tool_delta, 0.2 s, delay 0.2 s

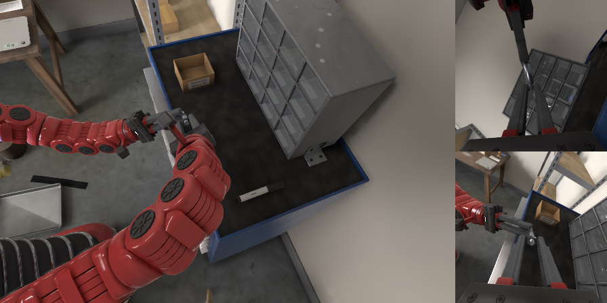R -56 541 331, -20 60 78, 83 -32 46, 24. L -79 586 379, 88 -47 5, 46 82 -35, 12. Camera 699, 7 90 43, 100 -8 0

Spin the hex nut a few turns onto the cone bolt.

R500500500501500374500 L500500500500500500488
